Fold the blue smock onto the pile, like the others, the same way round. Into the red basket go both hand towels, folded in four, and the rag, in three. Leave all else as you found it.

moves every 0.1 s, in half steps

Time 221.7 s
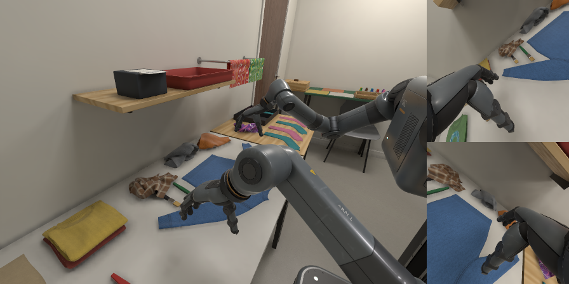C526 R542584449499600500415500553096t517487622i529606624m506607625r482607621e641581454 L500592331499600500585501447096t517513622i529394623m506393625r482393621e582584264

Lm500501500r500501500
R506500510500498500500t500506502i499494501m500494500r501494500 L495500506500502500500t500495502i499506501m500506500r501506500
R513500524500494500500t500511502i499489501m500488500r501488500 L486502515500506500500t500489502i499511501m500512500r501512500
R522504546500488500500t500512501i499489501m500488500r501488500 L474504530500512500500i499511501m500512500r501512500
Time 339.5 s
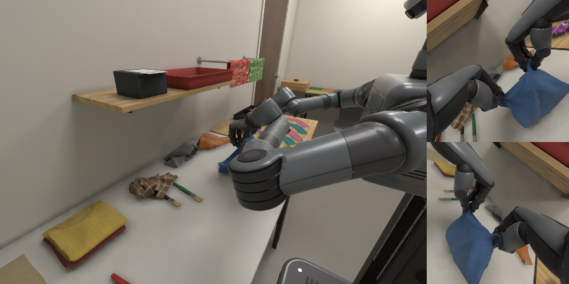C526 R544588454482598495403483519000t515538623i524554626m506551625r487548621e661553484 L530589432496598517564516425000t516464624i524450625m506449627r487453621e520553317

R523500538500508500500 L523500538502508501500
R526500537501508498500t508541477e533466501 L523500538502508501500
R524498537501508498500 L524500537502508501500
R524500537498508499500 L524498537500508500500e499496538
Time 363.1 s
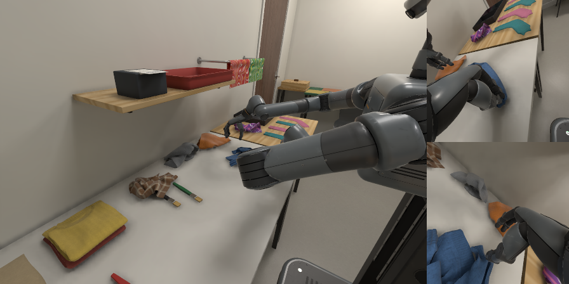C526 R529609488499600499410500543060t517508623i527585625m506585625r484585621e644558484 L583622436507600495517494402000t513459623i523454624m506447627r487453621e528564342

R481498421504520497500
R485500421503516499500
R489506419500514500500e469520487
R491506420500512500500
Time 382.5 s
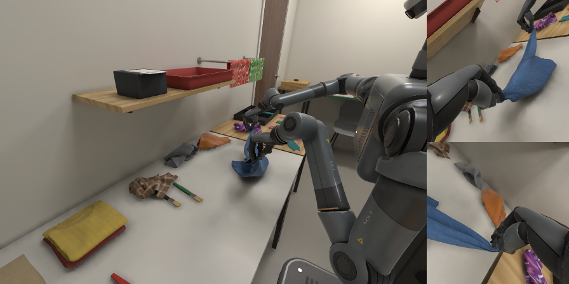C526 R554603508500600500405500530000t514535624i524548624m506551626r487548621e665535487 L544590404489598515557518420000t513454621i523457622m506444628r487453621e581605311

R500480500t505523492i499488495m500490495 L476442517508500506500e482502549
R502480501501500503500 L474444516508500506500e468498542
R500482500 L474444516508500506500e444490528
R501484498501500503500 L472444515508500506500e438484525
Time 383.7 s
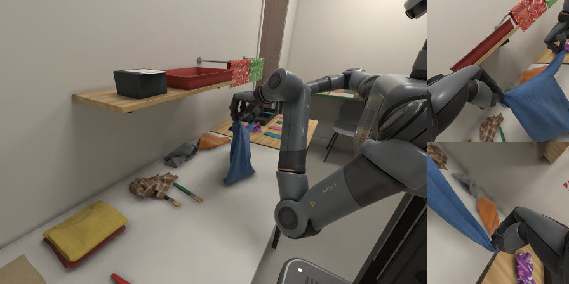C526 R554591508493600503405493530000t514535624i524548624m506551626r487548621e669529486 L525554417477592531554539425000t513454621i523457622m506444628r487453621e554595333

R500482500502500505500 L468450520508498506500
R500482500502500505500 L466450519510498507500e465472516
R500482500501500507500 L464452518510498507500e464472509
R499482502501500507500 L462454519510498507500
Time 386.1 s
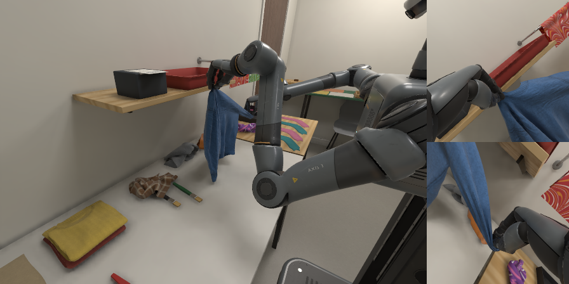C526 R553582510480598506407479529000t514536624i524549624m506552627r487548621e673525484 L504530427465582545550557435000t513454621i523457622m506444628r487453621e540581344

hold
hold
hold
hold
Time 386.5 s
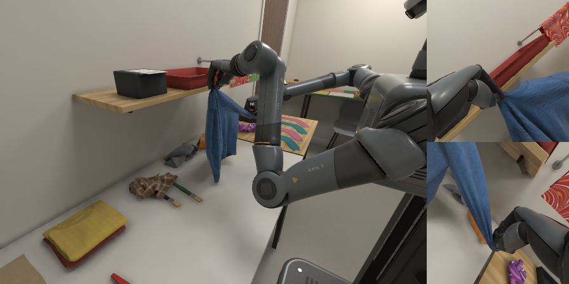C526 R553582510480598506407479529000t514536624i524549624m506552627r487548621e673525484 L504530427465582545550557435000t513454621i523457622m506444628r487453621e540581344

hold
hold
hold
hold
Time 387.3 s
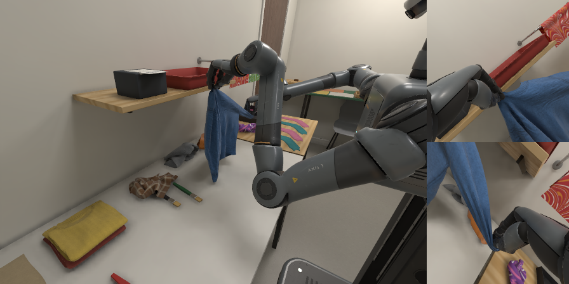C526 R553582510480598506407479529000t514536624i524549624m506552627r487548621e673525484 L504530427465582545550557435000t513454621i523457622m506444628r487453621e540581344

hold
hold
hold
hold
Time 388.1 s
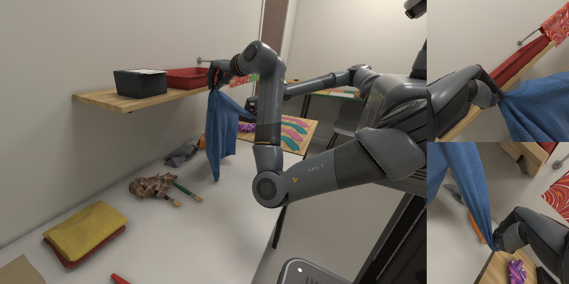C526 R553582510480598506407479529000t514536624i524549624m506552627r487548621e673525484 L504530427465582545550557435000t513454621i523457622m506444628r487453621e540581344

hold
hold
hold
hold
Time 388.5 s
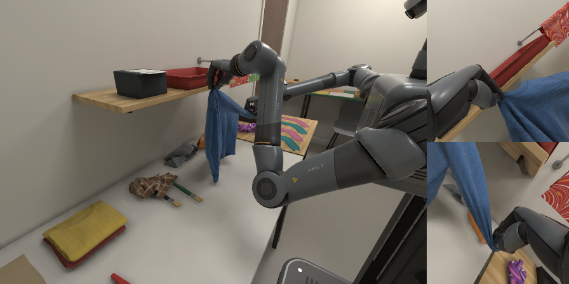C526 R553582510480598506407479529000t514536624i524549624m506552627r487548621e673525484 L504530427465582545550557435000t513454621i523457622m506444628r487453621e540581344

hold
hold
hold
hold
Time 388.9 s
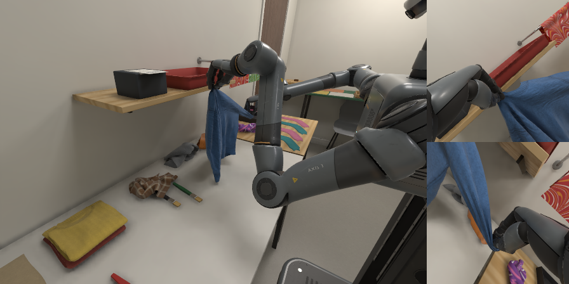C526 R553582510480598506407479529000t514536624i524549624m506552627r487548621e673525484 L504530427465582545550557435000t513454621i523457622m506444628r487453621e540581344

hold
hold
hold
hold
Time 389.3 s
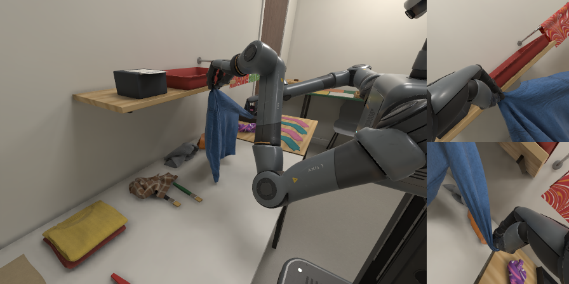C526 R553582510480598506407479529000t514536624i524549624m506552627r487548621e673525484 L504530427465582545550557435000t513454621i523457622m506444628r487453621e540581344

hold
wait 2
R504502504 L509506504498504499500
R508504511499498497500 L519514512495508497500
R514508516 L529524519490512493500
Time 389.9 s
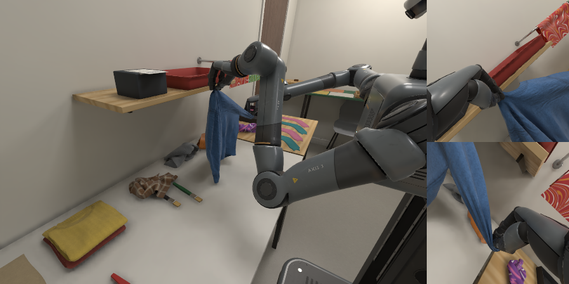C526 R554583511481598506406480529000t514536624i524549624m506552627r487548621e673525484 L506531428467583544549555433000t513454621i523457622m506444628r487453621e541581344

R517510520499500497500t507537482i498479489m500485492 L533532523487518491500
R519514520t506531487i499483492m500487493 L534536521485522490500
R517514520500500496500t505523491i499487494m500489494 L531534518485522490500
R518516518t505523492m500489495 L528532516482522491500
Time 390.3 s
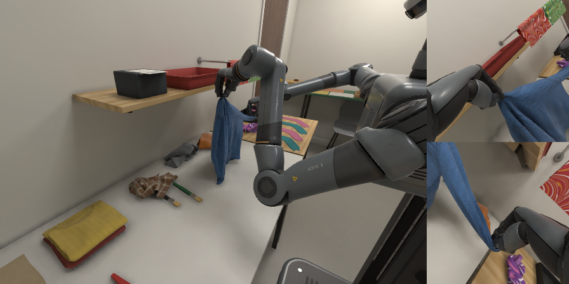C526 R557585515483598505406482529000t514536624i524549624m506552627r487548621e674524483 L513539433479590539542544421000t513454621i523457622m506444629r487453621e542581346

R517516515499500497500 L524532514482522491500e484486497
R519518516499500497500 L522532511482522491500e476480486
R518520513498500495500 L520532505481522493500e480484490
R517520511 L521536499481520493500
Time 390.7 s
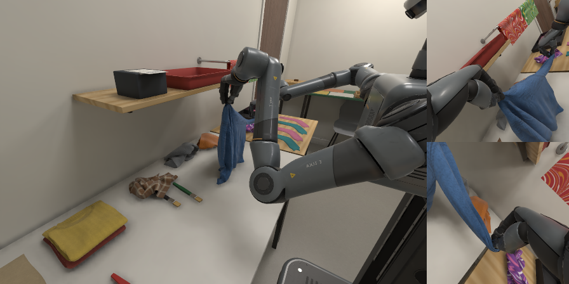C526 R561589519486599505406485529000t514536624i524549624m506552627r487548621e675524483 L518546435490595528530530409000t513453621i523457622m506444629r487453621e538578344

R516522508499500497500 L524542492481520493500
R516524503500498496500 L529544487480518495500
R514526498498496495500 L530544484481516497500t510468480
R513526495498496495500 L532544480484514497500
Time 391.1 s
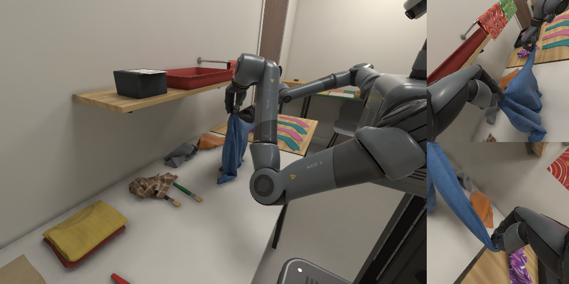C526 R565595520488599504405488528000t514536624i524549624m506552627r487548621e675524483 L524556432496599515518516403000t513453621i523457622m506444629r487453621e538580343

R514526494498496495500 L535544479484514497500
R514526494 L537542480484514497500
R512526493499498497500 L537542480486514497500
R513524491498496495500 L535540479487510496500e505512480
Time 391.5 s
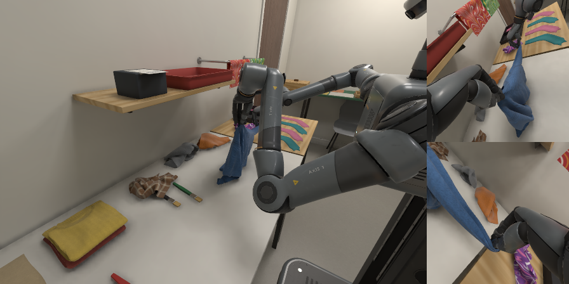C526 R568600518491600502404491526000t514536624i524549624m506552627r487548621e675525483 L532566428499600504508504400000t513453621i523457622m506444629r487453621e541583340

R513524491498496495500 L533542478489508495500e496506467
R513524491500496496500 L534542477492504494500e501510462
R513524487498496495500 L533544474493502492500
R514522485498498495500 L533542474495500491500
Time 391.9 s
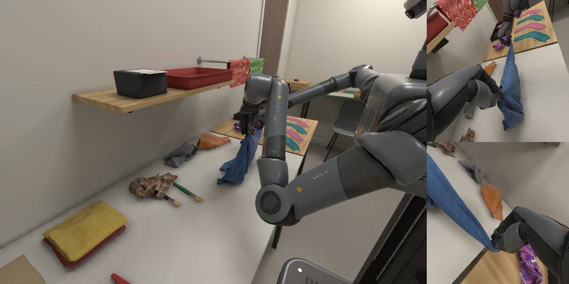C526 R571606516495600501403495523000t514536624i524549624m506552627r487548621e676526483 L539575422504600497505497400000t512453621i523457622m506444629r487453621e542586333

R513522487498498495500 L533542474495500491500
R512520486500498496500 L531540473495500491500
R511520483500498496500 L529538472495500493500
R510516485500498496500 L523532476496500494500
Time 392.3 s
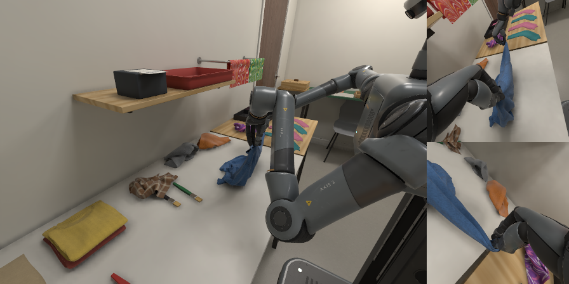C526 R573610513499600501403499522000t514535624i524549624m506552627r487548621e676527483 L546584416510599494505494400000t512453621i523457622m506444629r487453621e547591326

R508510488499498497500 L518522482497500496500
R504506493 L509512491497500496500
R501502498 L504504497
hold
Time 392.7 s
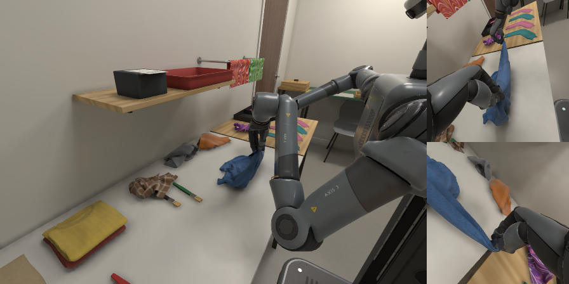C526 R574612511500600500402500521000t514535624i524549624m506552627r487548621e676527483 L549587414512599493505492400000t512453621i523457622m506444629r487453621e549593323

hold
hold
hold
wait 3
R497494492 L495488502503498504500
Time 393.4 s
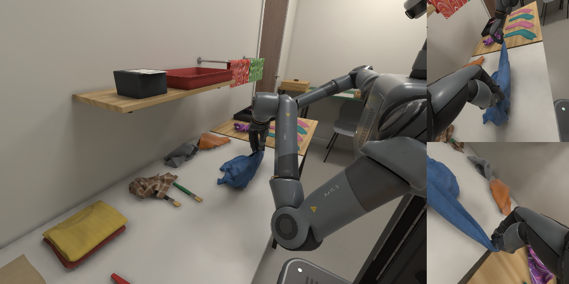C526 R574612511500600500402500522000t514535624i524549624m506552627r487548621e676527483 L549587414512599493505492400000t512453621i523457622m506444629r487453621e549593323

R495488484 L488476505504498504500
R492484476 L482462509508496506500
R488482470 L477452511510494507500
R486482464 L474448512509494509500
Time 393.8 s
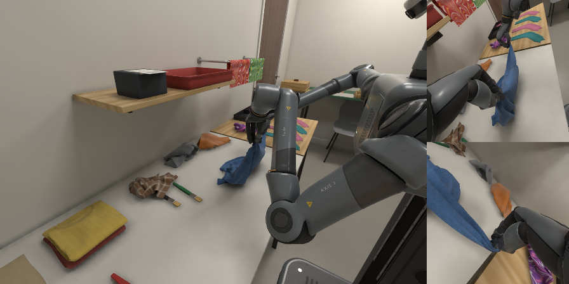C526 R572608506500600500402500521000t514535624i524549624m506552627r487548621e677525482 L544578416507600499508498400000t512453621i523457622m506444629r487453621e546591326

R487486463 L476448513509494509500
R487492463t505527489i499485493m500488494 L476448513512494508500
R485498462t506531486i499483492m500487493 L476448513512494508500
R485504459t506530487 L475446514512494508500
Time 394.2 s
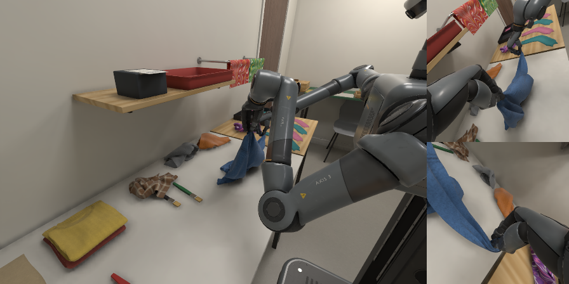C526 R569607497500600500402500521000t514536624i524549624m506552627r487548621e677526482 L539567420501600507513507401000t513453621i523457622m506444629r487453621e542587330

R485508459t505526490i499485494m500489494 L475448514510494507500
R485512463t505523492i499487495 L476448513511494505500
R486514464 L476448513512494504500
R486518464m500490495e487518505 L476448513513494502500
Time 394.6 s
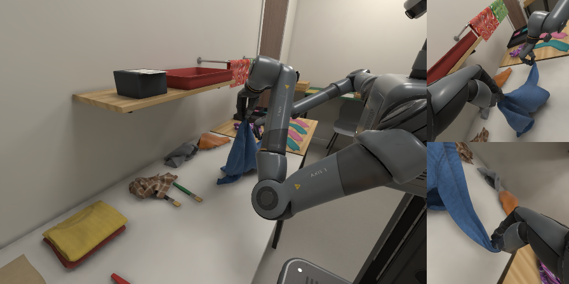C526 R566610489500600500402500521000t514535624i524549624m506552627r487548621e675531483 L533556423497599515517515403000t513453621i523457622m506444629r487453621e538582335

R487522467e487522505 L476448513513494502500
R486524469 L476448513513494502500
R490526471 L478450514510494503500
R493522479 L481458511508494502500
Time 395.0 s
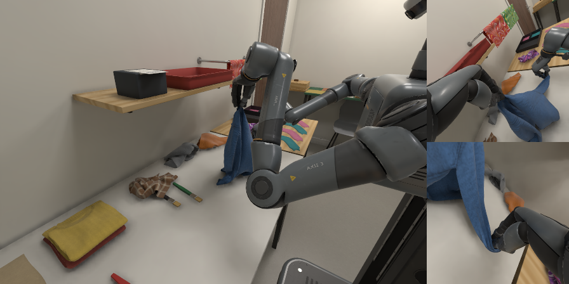C526 R564615483500600500402500521000t514535624i524549624m506552627r487548621e673536484 L528545426495597522521523405000t513453621i523457622m506444629r487453621e535577339

R495516484 L487470509508496502500
R495510491 L494484504
R499504497
hold
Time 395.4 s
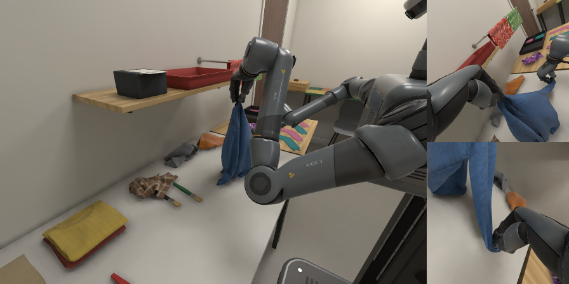C526 R563617481500600500402500521000t514535624i524549624m506552627r487548621e672539484 L527542427494597525522526406000t513453621i523457622m506444629r487453621e534576340

L500500500
hold
hold
hold
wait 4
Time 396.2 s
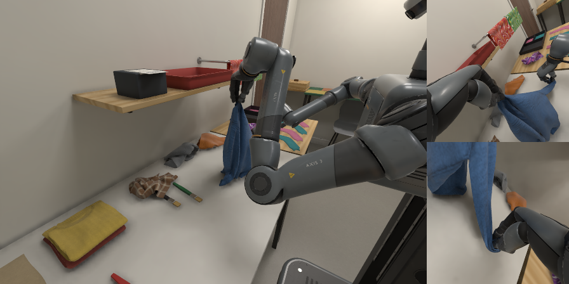C526 R563617481500600500402500521000t514535624i524549624m506552627r487548621e672539484 L527542427494597525522526406000t513453621i523457622m506444629r487453621e534576340

R497504483500504500500
R495512469500506500500
R494514462500506500500
R494514462500508500500
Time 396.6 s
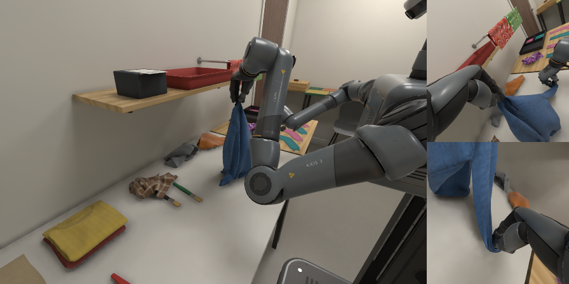C526 R562619475500600500403500525000t514535624i524549624m506552627r487548621e671543484 L527542427494597525522526406000t513453621i523457622m506444629r487453621e534576340

R494514462500508500500
R495514464500508500500
R498510477
hold
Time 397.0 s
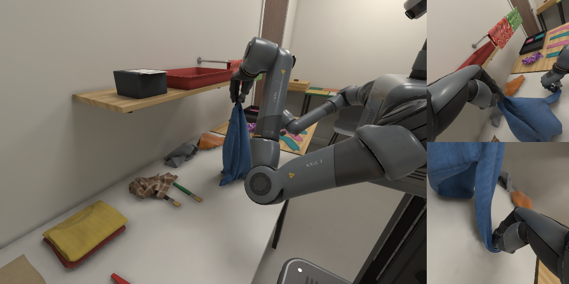C526 R561622469500600500405500530000t514535624i524549624m506552627r487548621e670550483 L527542427494597525522526406000t513453621i523457622m506444629r487453621e534576340

hold
hold
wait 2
Rt504519493i499492497m500493496r500503500
R500498500t503502498i501510502m500509499r499511501
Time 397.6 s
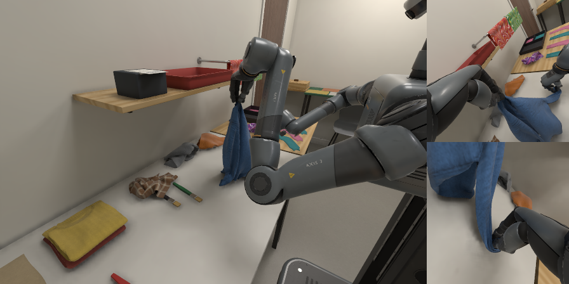C526 R561622469500600500405500530000t514535624i524549624m506552627r487549621e670550483 L527542427494597525522526406000t513453621i523457622m506444629r487453621e534576340

Rt503482500i502525502m500524499r497529502
Rt502474499i503530500m500526499r497531501
Rt501475500i503527498m500519499r498521499
Rt500487500m500513499r499509498
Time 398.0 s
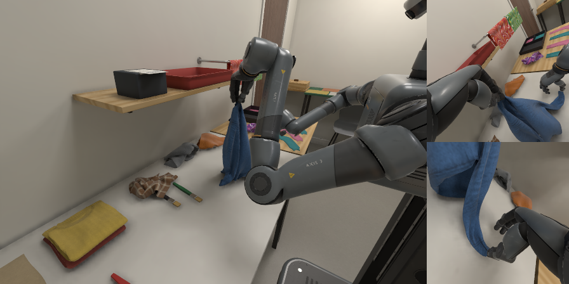C526 R561622469500600500405500530051t517512624i527580625m506578625r484580622e670550483 L527542427494597525522526406000t513453621i523457622m506444629r487453621e534576340

Rt500496500i501507499m500507499r500505499
hold
hold
hold
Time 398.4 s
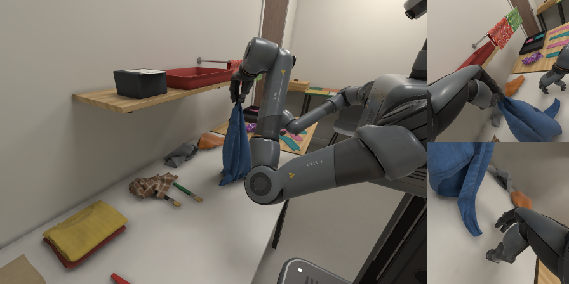C526 R561622469500600500405500530057t517510624i527584625m506584624r484584621e670550483 L527542427494597525522526406000t513453621i523457622m506444629r487453621e534576340

hold
R502498501
R501496503
hold
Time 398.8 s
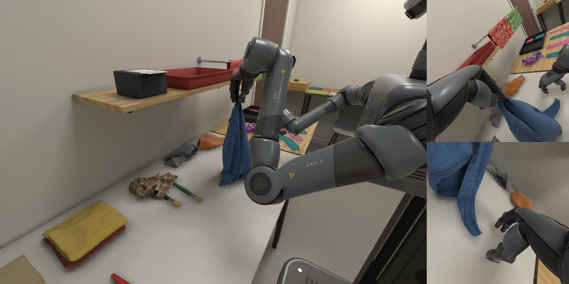C526 R561621470500600500405500530057t517510624i527584625m506584624r484584621e670549483 L527542427494597525522526406000t513453621i523457622m506444629r487453621e534576340

R500496500
R502496501
hold
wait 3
R500498500
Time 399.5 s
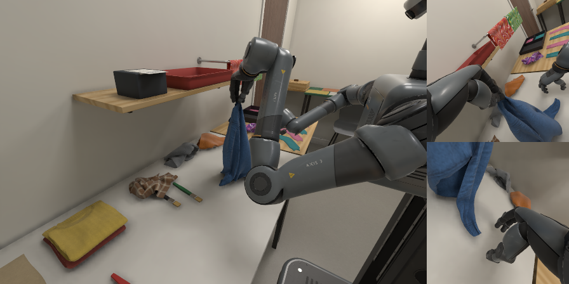C526 R561621470500600500405500530057t517510624i527584625m506584624r484584621e670549483 L527542427494597525522526406000t513453621i523457622m506444629r487453621e534576340

R503492504496502503500
R505480509493504505500
R511468514488508507500
R514452520479510512500
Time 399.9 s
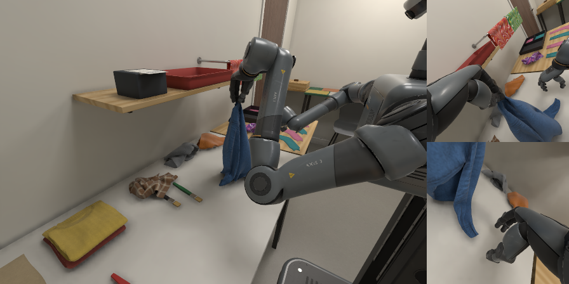C526 R562617472497600495406499533057t517510624i527584625m506584624r484584621e673544483 L527542427494597525522526406000t513453621i523457622m506444629r487453621e534576340

R516448521473512514500
R511450519472514515500
R507454512472514515500
R504458506472512515500
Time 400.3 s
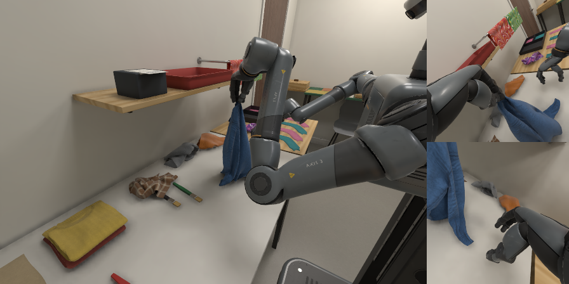C526 R564606475484596476409496542057t517510624i527584625m506584624r484584621e680531482 L527542427494597525522526406000t513453621i523457622m506444629r487453621e534576340

R503460504471510517500
R503462504471510517500
R502464505471510517500
R500466504471508517500
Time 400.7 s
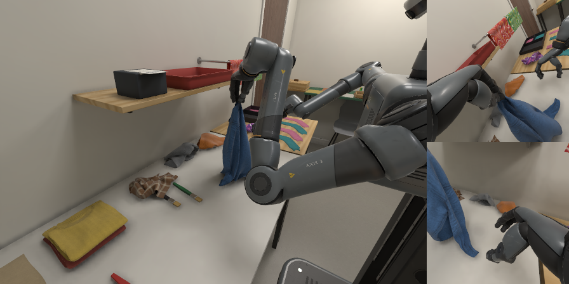C526 R564597475470586458414494550057t517510624i527584625m506584624r484584621e682522479 L527542427494597525522526406000t513453621i523457622m506444629r487453621e534576340

R500468504471508517500
R501470503471510517500
R501472503471510517500e513502491
R501476503471510517500e519512494
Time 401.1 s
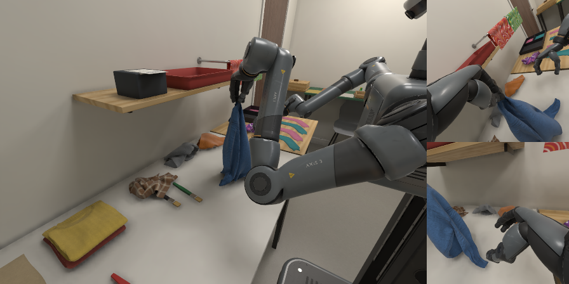C526 R564590475457570444418495557057t517510624i527584625m506584624r484584621e684518477 L527542427494597525522526406000t513453621i523457622m506444629r487453621e534576340

R501478503471510517500e513514495
R498480504471510517500
R497484505471510517500
R498486504471510517500
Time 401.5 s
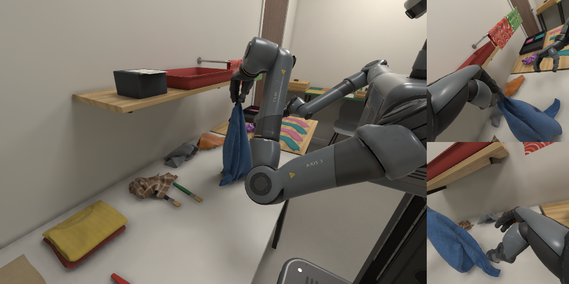C526 R563585476444551434423497563057t517510624i527584625m506584624r484584621e687521477 L527542427494597525522526406000t513453621i523457622m506444629r487453621e534575340

R499488502474508516500
R499494502480506513500
R497496501488504507500
hold
